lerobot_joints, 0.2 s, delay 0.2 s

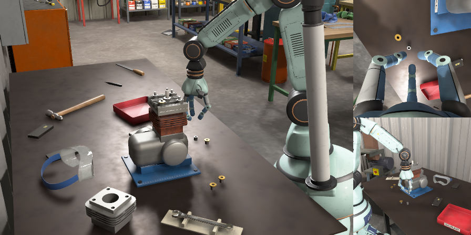R joints -3 -1 123 -1 48 2, 345 19 112, 1 0 -100, 100 3 1, 29, tips 0 -22 147, 19 11 147, -20 11 147. Torso joints 207. Base. Camera -63 1305 711, 32 -85 -41, -94 -35 0
{"j1.pos": -3.1, "j2.pos": -1.2, "j3.pos": 122.6, "j4.pos": -0.9, "j5.pos": 47.9, "j6.pos": 2.1, "grip.pos": 20, "thumb_x.pos": 0.0, "thumb_y.pos": -22.0, "thumb_z.pos": 147.0, "index_x.pos": 19.1, "index_y.pos": 11.3, "index_z.pos": 147.0, "middle_x.pos": -19.6, "middle_y.pos": 11.3, "middle_z.pos": 146.8, "t1.pos": 206.8, "forward.pos": 0.0, "left.pos": 0.0, "turn_left.pos": 0.0}

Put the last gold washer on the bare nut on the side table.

{"j1.pos": -7.0, "j2.pos": -7.3, "j3.pos": 112.1, "j4.pos": -1.4, "j5.pos": 64.7, "j6.pos": 3.2, "grip.pos": 20, "thumb_x.pos": 0.0, "thumb_y.pos": -22.0, "thumb_z.pos": 146.9, "index_x.pos": 19.3, "index_y.pos": 11.6, "index_z.pos": 147.1, "middle_x.pos": -19.8, "middle_y.pos": 11.4, "middle_z.pos": 146.7, "t1.pos": 206.9, "forward.pos": -0.2, "left.pos": 0.1, "turn_left.pos": 0.0}
